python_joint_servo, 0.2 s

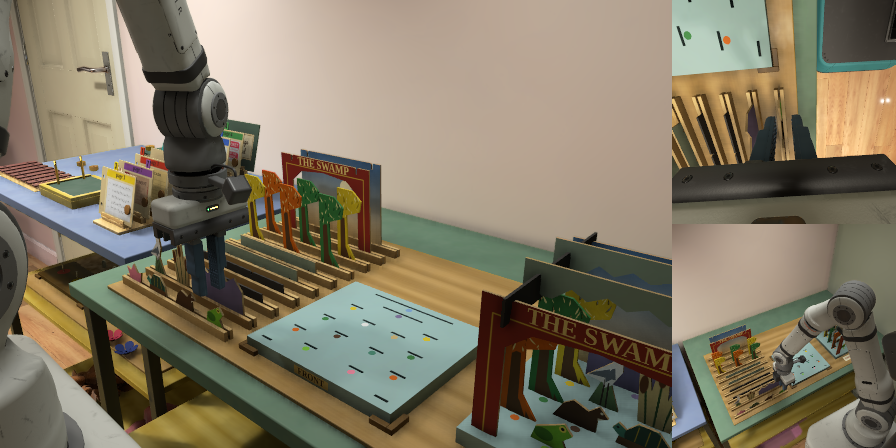R joints -29 20 134 0 25 117, 384 176 87, 0 0 -100, -100 -3 -1, 17. Torso joints 475. Base. Camera 21 -421 411, 67 66 -34, 70 -71 -1
arm.servo_j([-0.498, 0.353, 2.342, 0.001, 0.441, 2.034])
arm.gripper.move(0.017)
torso.move(0.475)
base.move(0.000, 0.000, 0.000)

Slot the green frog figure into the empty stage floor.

arm.servo_j([-0.496, 0.448, 2.333, 0.001, 0.352, 2.038])
